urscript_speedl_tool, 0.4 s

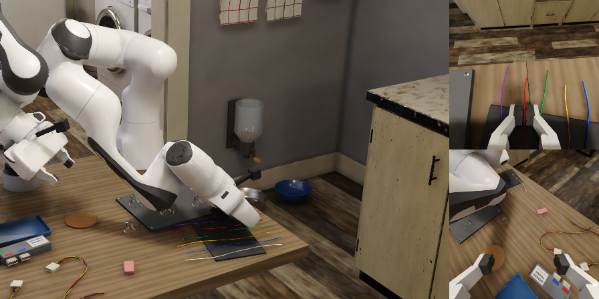R -352 751 1579, 75 64 -15, -19 -1 -98, 80. L 88 909 1692, 59 73 33, 49 0 -87, 5. Camera 1823, 2 40 92, 100 -4 0

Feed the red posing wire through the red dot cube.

speedl(in_tool([0.000, 0.000, 0.000, 0.00, 0.00, 0.00]), a=5) # right
rq_move(0) # right
speedl(in_tool([-0.004, 0.002, 0.021, 0.00, 0.00, 0.00]), a=5) # left
rq_move(232) # left
